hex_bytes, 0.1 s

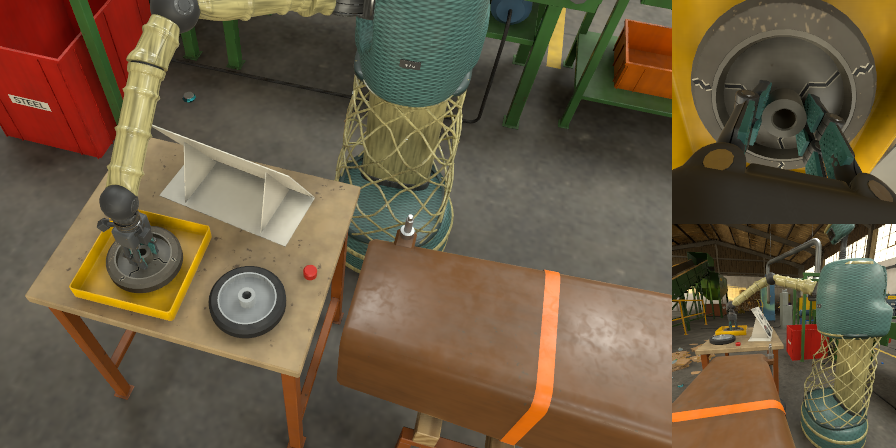R -478 1353 849, 0 100 1, 39 -1 92, 41. Base. Camera 1400, 2 82 58, 100 -3 0

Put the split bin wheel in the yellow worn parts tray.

80080080080080080065B800800800
